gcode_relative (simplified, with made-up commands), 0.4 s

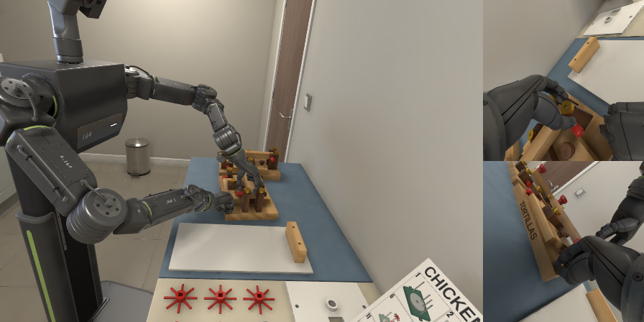R 502 129 898, 41 29 -87, 36 82 45, 0, tips 13 38 100, 21 45 106, 4 39 104, -9 35 50, -18 34 46. L 557 165 983, 0 0 -100, -100 -1 0, 36, tips 12 -15 105, 20 -64 105, 5 -64 105, -8 -34 56, -18 -33 50. Base. Camera 672 -680 1469, -16 90 -41, 97 21 10

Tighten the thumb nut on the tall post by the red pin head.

T1 M100 (middle) 1.0 -0.7 -0.3
T2 G91 G1 X0.0 Y0.0 Z0.0 A0.0 B0.0 C0.0 S21.1
T2 M100 (thumb) 1.0 -9.3 -0.3
T2 M100 (index) 0.0 7.3 0.0
T2 M100 (middle) 0.2 7.3 0.0
